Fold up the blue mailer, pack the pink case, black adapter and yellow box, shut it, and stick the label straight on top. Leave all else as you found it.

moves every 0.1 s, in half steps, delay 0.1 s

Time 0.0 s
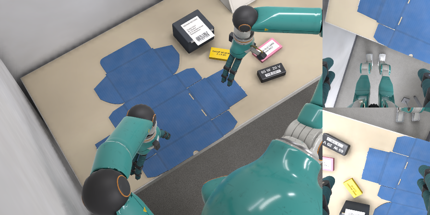C561 R538829461500600499437499423126t500425646i512574647m488574647e610771446 L467824383500600499563500577126t500575645i512426647m488426647e456723322

hold
B499499500
B497495500
B495489500
B492484500
B490479500
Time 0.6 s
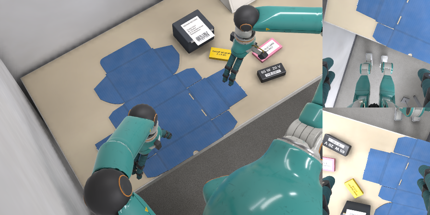C561 R539829462500600499437500423126t500425646i512574647m488574647e612771446 L469824384500600500563500577126t500575645i512426647m488426647e458723323

B488475501
B486471501
B484468501
B483466500
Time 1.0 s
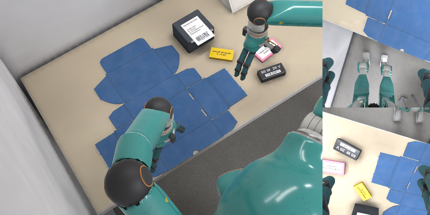C561 R550829467500600499437500423126t500425646i512574647m488574647e623771452 L480824389500600500563500577126t500575645i512426647m488426647e469723328

B482464500
B481463501
B481463501
B483465501
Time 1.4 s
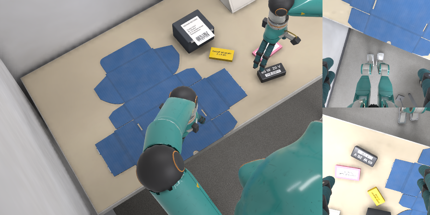C561 R566829474500600499437500422126t500425646i512574647m488574647e638771459 L496824396500600499563500577126t500575645i512426647m488426647e485723335

B484467500
B485469500
B486472500
B488476501
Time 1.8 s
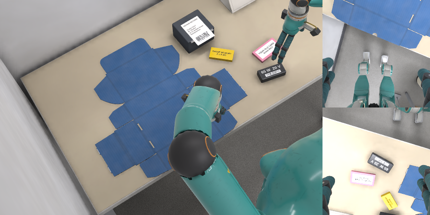C561 R581829481500600499437499422126t500425646i512574647m488574647e653771466 L511824403500600499563500578126t500575645i512426647m488426647e500723342

B490480501
B492484500
B494490500
B497495500
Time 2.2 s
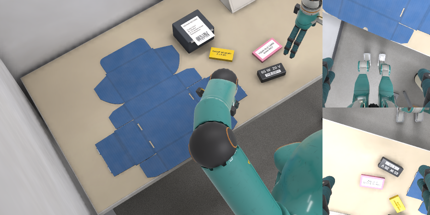C561 R589829485500600499437499422126t500425646i512574647m488574647e662771470 L519824407500600499563501578126t500575645i512426647m488426647e509723346

hold
hold
hold
hold
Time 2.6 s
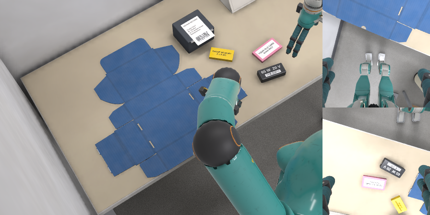C561 R591829486500600499437499422126t500425646i512574647m488574647e664771471 L521824408500600499563500578126t500575645i512426647m488426647e510723347

hold
hold
hold
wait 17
L500500503500498500500
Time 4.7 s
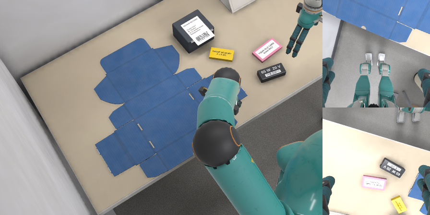C561 R591829486500600499437499422126t500425646i512574647m488574647e664771471 L521824408500600499563500578126t500575645i512426647m488426647e510723347

L501502510501496499500e490508504
L503506520504492496500e480516505
L502506528507488493500e472524508
L502506537509482492500e466530511
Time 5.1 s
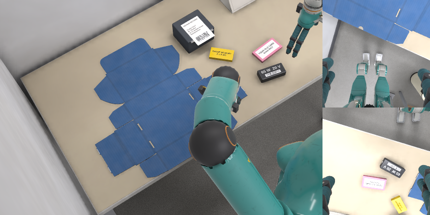C561 R591829486500600499437499422126t500425646i512574647m488574647e664771471 L522824410501600501560498580126t500575645i512426647m488426647e509725348

L502506545510478490500e460536511
L499508554511472489500e453546512
L495506561514466486500e449552511
L489502566516460482500e448558509
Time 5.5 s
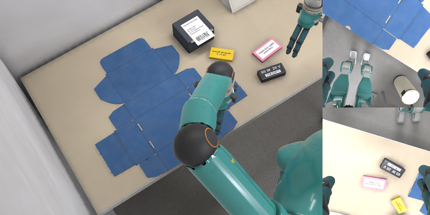C561 R591829486500600499437499422126t500425646i512574647m488574647e664772471 L522826422509599510543487589126t500575645i512426647m488426647e500733350

L481502566516456479500e442568504
L469506566516448476500e441576502
Re500502500 L455502569516442473500e442580495
L441502566516436470500e445588492
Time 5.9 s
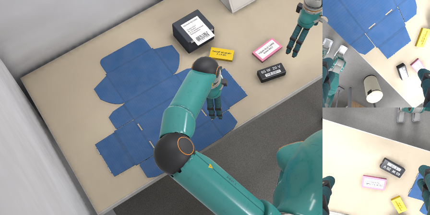C561 R591829486500600499437499422126t500425646i512574647m488574647e664772471 L519826435517595524512474596126t500575645i512426647m488426647e488747352

L424502557515432469500e449586482
L408514546512428466500e452592480
L392520538510424465500e456596473
L379522525509422463500e464590468
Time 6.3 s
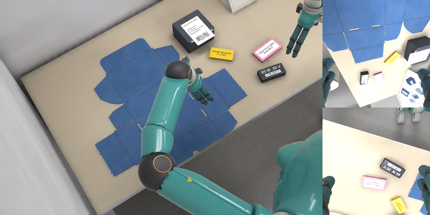C561 R591829486500600499437500422126t500425646i512574647m488574647e664771471 L500828449521586546451469581126t500575645i512426647m488426647e477767349

L370536507506422463500e471588464
L366546491505422465500e475586460
L366550477503424466500e481578457
L373558465502430467500e485574459
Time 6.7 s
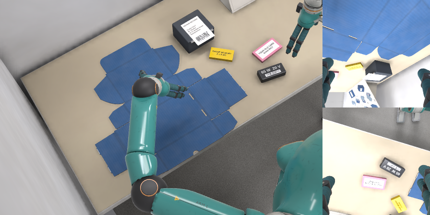C561 R591829486500600499437499422126t500425646i512574647m488574647e664771471 L475833451514580558412484544126t500575645i512426647m488426647e470786342

L379556456500434472500e489564460
L390558448500440475500e493556462
L406556447499446479500e496548465
L420546450500454483500e499538470
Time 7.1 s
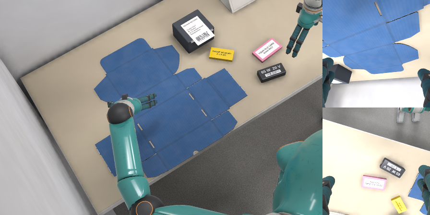C561 R591829486500600499437499422126t500425646i512574647m488574647e664771471 L446848441501578562401508491126t500575645i512426647m488426647e468800334

L438544454497464486500e500534475
L455528466499474490500e502522482
L473524476499484493500
L486508489500492497500
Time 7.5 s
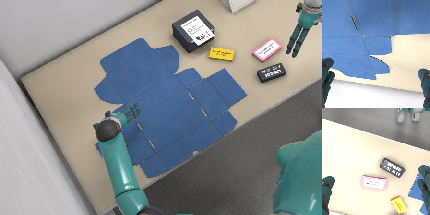C561 R591829486500600499437499422126t500425646i512574647m488574647e664771471 L433856432493579561407518467126t500575645i512426647m488426647e468808328

L497504497
hold
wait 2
R500500503
R501504507501504501500
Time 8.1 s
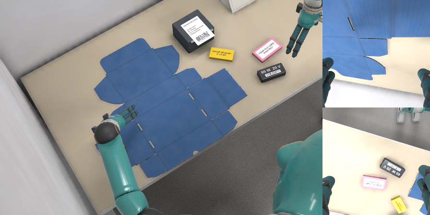C561 R591829486500600499437500422126t500425646i512574647m488574647e664771471 L432857431493579561408518465126t500575645i512426647m488426647e468808327

R501508513501506504500e508520503
R500512520503510506500e510526504
R498516527504512507500e510530504
R497522528504514510500e511536503
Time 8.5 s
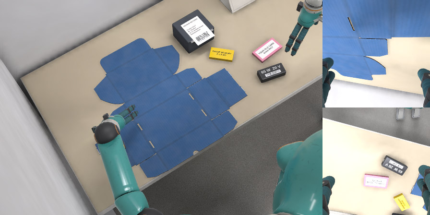C561 R591831489498600500434499425126t500425646i512574647m488574647e665774471 L432857431493579561408518465126t500575645i512426647m488426647e468808327

R494530531506516511500e508544506
R488532534506518511500e504556510
R477538534504518513500e498558513
R469548531503516514500e490564513 Le500500500
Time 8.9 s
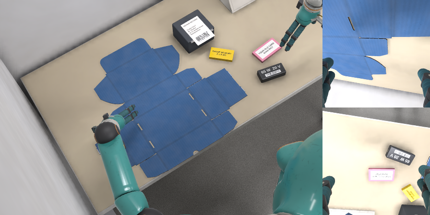C561 R589837496490599505426496433126t500425646i512574647m488574647e666783472 L432856431493579561408518465126t500575645i512426647m488426647e468808327

R457548525504514516500e483568514
R445550518505512514500e472570517
R431552512504510513500e456566521
R417548503504506513500e447564521
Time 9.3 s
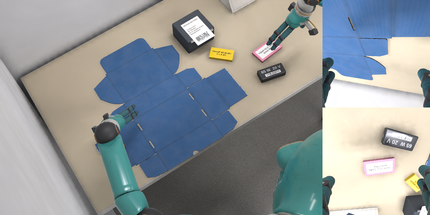C561 R580848501481598508420489442126t500425646i512574647m488574647e662798476 L433857431493579561408518465126t500575645i512426647m488426647e468808327

R404546493505502514500e438562519
R396536485505500514500e430552518
R390530476507496513500e421544516
R386524469508494511500e416536515
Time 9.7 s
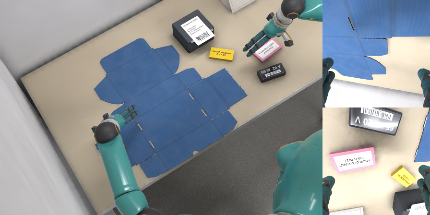C561 R559857500472595512420483443126t500425646i512574647m488574647e649811480 L432856431493579561408518465126t500575645i512426647m488426647e468808327

R384514462511492511500e414526512
R390506456511490511500e416518509
R399498454511488511500e421510505
R407494454513488510500e426504502
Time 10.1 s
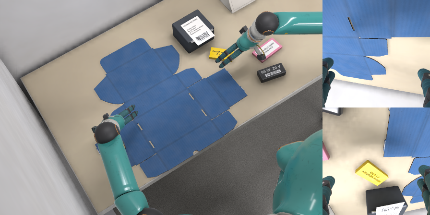C561 R533860492463591517425482437126t500425646i512574647m488574647e630817483 L432857431493579561408518465126t500575645i512426647m488426647e468808327

R417490455513488510500e432498499
R433490460510490507500e442496498
R445490467508492506500e453494498
R456492473508494506500e463494497
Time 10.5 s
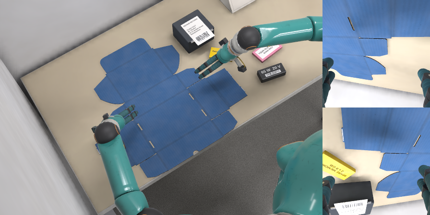C561 R515858482456587521432483429126t500425646i512574647m488574647e615817483 L432857431493579561408518465126t500575645i512426647m488426647e468808327

R472494480504496504500e476496498
R485496490503498503500
hold
R500498500
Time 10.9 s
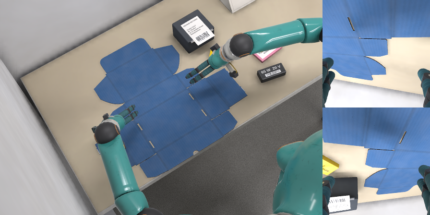C561 R508857478453585524434484426126t500425646i512574647m488574647e609816482 L432857431493579560408518465126t500575645i512426647m488426647e468808327

hold
hold
R491540514t500506500i500494500m500494500 L490540513t500494500i500506500m500506500
R484580527499498499500t500512500i500488500m500488500 L483580525t500488500i500512500m500512500
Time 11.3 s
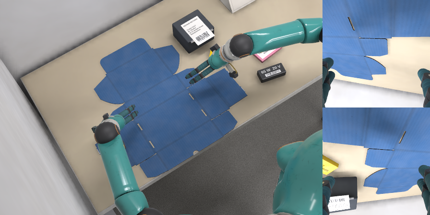C561 R508857478453585524435484426126t500425646i512574647m488574647e609816482 L432856431493579561408518465126t500575645i512426647m488426647e468808327

R486594528t500511500i500489500m500489500 L484596527t500488500i500512500m500512500
R490574521t500509499i500490499m500490499 L486574520501498501500t500490500i500511500m500511500
R494542508t500507500i500489500m500489500 L493542507t500493500i500511500m500511500
R499516501t500506500i500489500m500489500 Lt500495500i500511500m500511500
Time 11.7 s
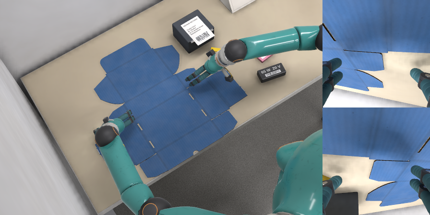C561 R505874483453585523435484426105t500438646i512560647m488560647e608824480 L429873436493579561408519465105t500562646i512440647m488440647e472816337

Rt500507500i500488500m500488500 Lt500494500i500511500m500511500
Rt500508500i500489497m500489497 Lt500492500i500511497m500511497
R499504499499500501500t500510500i500489492m500489492 Lt500490500i500511493m500511493
Rt500511500i500490489m500490489 Lt500489500i500512487m500512487
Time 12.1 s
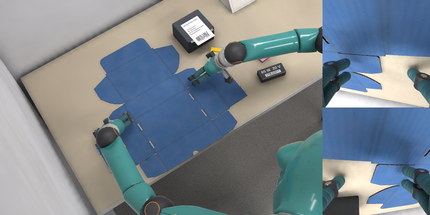C561 R505875483453585524435485426086t500442645i512546646m488546646e607825479 L428874436491579561408517465087t500557645i512454646m488454646e473816338

Rt500512498i500495493m500495493 Lt500488498i500505493m500505493
Rt500512495i500496494m500496494 Lt500488495i500504494m500504494
Rt500511491 Lt500488492
Rt500506493 L503500500
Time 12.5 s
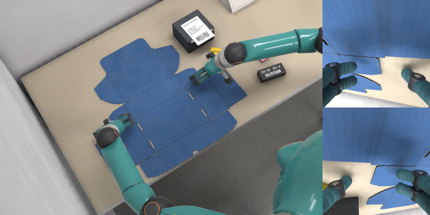C561 R505876483453585523435484426063t500456643i512536636m488536636e607825479 L429875436491579561408517464064t500546643i512465636m488465636e473817338

Rt500504494 Lt500495494i500500499m500500499
Rt500503495 Lt500497494
R501504496t500503501i500497499m500497499 L500504500t500497500i500502499m500502499
R500514489t500501500i500500499m500500499 L503512500t500501502i500500499m500500499
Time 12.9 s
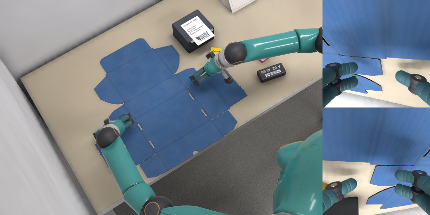C561 R505876483453585523435484426053t500464634i512534634m488534634e608825479 L429875436492579561408518464053t500536634i512466634m488466634e473817338

R500520486t500500499i500501500m500501500 L503518500t500499500
R500522492t500500497 L501520499t500499497i500499500m500499500
R503516497 L503518497t500499497
R501510499e501498501 Lt500500498
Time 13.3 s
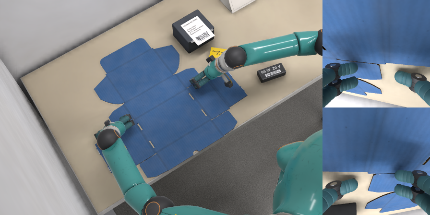C561 R505879481452585523435484426052t500465633i512534633m488534633e608827478 L429878436492579561408518464051t500535634i512467633m488467633e474818339

R501508499 Lt500501499
hold
Rt500499501
R506504494 L506506494t500501501
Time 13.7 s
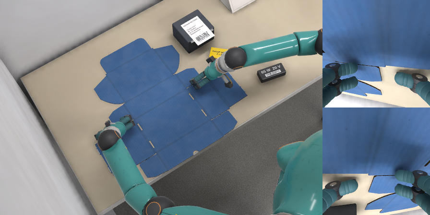C561 R505879481452585523435484426051t500466631i512534633m488534633e608826478 L429879436492579561408518465051t500535631i512466633m488466633e474819339

R510500487 L513502487
R522500476t500498502 L523500478t500501502
R532500464 L536500468
R539500457 L547502462
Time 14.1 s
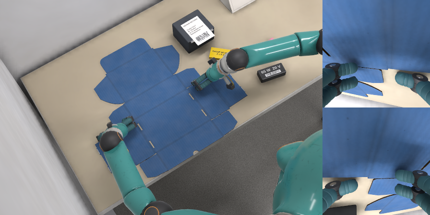C561 R507879478453585523435484426052t500465632i512534633m488534633e609827479 L432878434492579561408518465052t500535631i512466633m488466633e472819334

R543502455 L551504461
R537502461e527500502 L547504465
R529504469 L541504471
R519504482 L530504479t500499500
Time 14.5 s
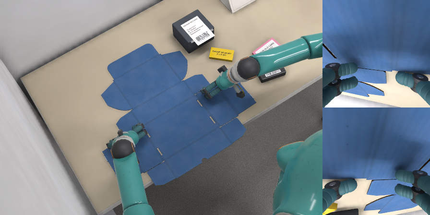C561 R515879470452585523435484426053t500464633i512534633m488534633e615828479 L441878426491579561408518464053t500536633i512466633m488466633e470818321

R509504492t500501500
hold
Rt500501500 L501504499t500499500
hold
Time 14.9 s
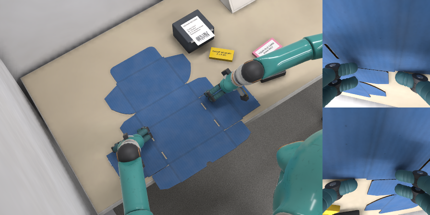C561 R518879467452585523435484426052t500465633i512534633m488534633e617828479 L445878424492579561408518464052t500536632i512466633m488466633e469818317

R500488503499498501500 L504490499
R497464511t500500499 L507466502499500499500t500499500
R480452525494492506500 L525456497494504500500
R457466539489484511500 L558472482489506500500
R437478550483478517500 L585492470484508501500
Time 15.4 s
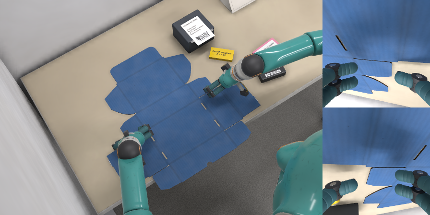C561 R516873470450584520438482424052t500465632i512534633m488534633e617824480 L447872423493580560408518465051t500535632i512466633m488466633e468815316

R427482554480474520500 L597498467482510501500
R434494547484478518500e475496500 L601500466482512501500
R453514535489484514500t500500501e476506495 L604502466483512500500
R473526521494490508500e485514493 L605502465482512498500
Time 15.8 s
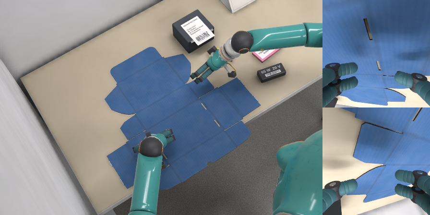C561 R502869480438579500454464418052t500465632i512534633m488534633e613822481 L467871416495587550405512470051t500535632i512466633m488466633e468812312

R489520508499496504500 L604500466480512500500
R499512501 L604502466482512501500
L605502465480512500500
R501502499 L601504466480512500500e502502537
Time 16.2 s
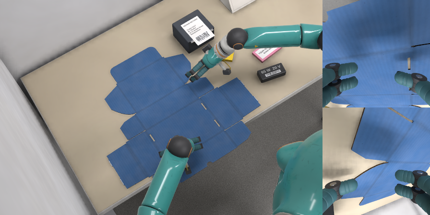C561 R498873482435576495460460418052t500465632i512534633m488534633e611825480 L487871409498592539403508476051t500535632i512466633m488466633e467812314

L595508469483510500500e505504542
L572518477486508500500
L540538486
L514544495
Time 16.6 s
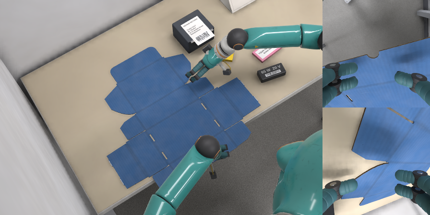C561 R498873482435576495460460418052t500465633i512534633m488534633e611825480 L510873401500596526402505483051t500535632i512466633m488466633e469813322

L503536497
L500526500
L500526500t500501500
R490502501 L501520499
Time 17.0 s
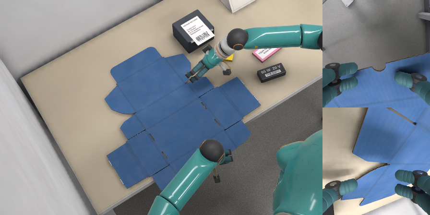C561 R498873482435576495460460418052t500465633i512534633m488534633e611824480 L511881400500597525401505484051t500534632i512466633m488466633e470818323

R472500502497502500500
R456498504497504500500
R450496506 L500506500t500502502
R462492504501500501500 L500494500
